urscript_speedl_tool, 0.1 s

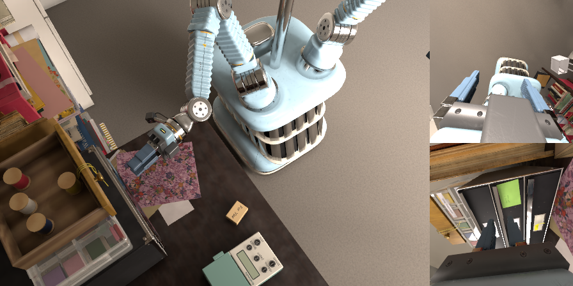R -221 885 357, -68 0 -74, 0 100 0, 28. L 642 863 710, 0 100 0, -84 0 -54, 94. Camera 1026, -2 90 43, 100 2 0

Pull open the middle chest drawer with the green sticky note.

speedl(in_tool([0.004, -0.002, 0.091, 0.00, 0.00, 0.00]), a=5) # right
rq_move(180) # right
speedl(in_tool([0.000, 0.000, 0.000, 0.00, 0.00, 0.00]), a=5) # left
rq_move(0) # left
